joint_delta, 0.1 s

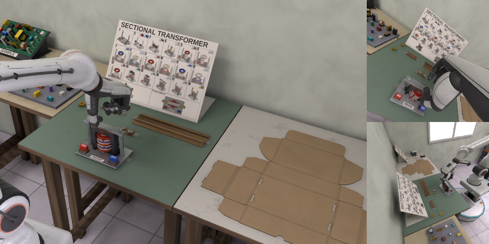R joints 14 -24 133 0 39 -22, 489 -56 135, 3 4 -100, 99 -13 2, 13, tips 24 42 154, 25 91 156, 9 62 105, -14 57 94, -30 55 85. Torso joints 357. Base. Camera -438 -604 899, 77 24 -58, 33 -94 5

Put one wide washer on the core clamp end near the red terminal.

R491500487465511545499t500502500i500499500m500500500r500500500l500500499
